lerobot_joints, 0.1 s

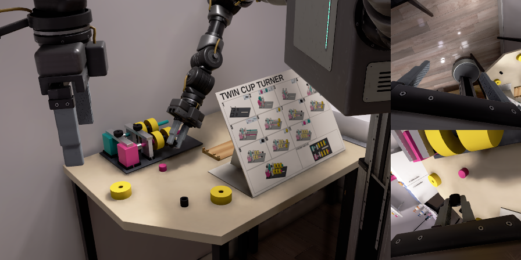R joints 66 72 -123 116 5 -9 -14, 411 -321 92, 46 54 -71, -66 -32 -68, 21. L joints 131 32 -129 89 -76 34 139, 561 333 439, 0 0 -100, 0 -100 0, 110. Torso joints 854. Camera 466 846 668, -9 -90 -42, -99 12 -4
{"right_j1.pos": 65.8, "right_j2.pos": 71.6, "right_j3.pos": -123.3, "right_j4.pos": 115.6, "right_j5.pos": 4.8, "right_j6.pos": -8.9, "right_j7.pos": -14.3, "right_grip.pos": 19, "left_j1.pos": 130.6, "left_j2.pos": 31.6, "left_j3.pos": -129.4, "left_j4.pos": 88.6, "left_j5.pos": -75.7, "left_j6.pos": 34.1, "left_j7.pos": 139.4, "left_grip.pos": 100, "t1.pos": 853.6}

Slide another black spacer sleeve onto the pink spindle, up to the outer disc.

{"right_j1.pos": 63.6, "right_j2.pos": 76.9, "right_j3.pos": -125.1, "right_j4.pos": 116.0, "right_j5.pos": 9.5, "right_j6.pos": -6.5, "right_j7.pos": -39.6, "right_grip.pos": 0, "left_j1.pos": 130.6, "left_j2.pos": 31.5, "left_j3.pos": -129.4, "left_j4.pos": 88.6, "left_j5.pos": -75.7, "left_j6.pos": 34.0, "left_j7.pos": 139.5, "left_grip.pos": 100, "t1.pos": 853.6}
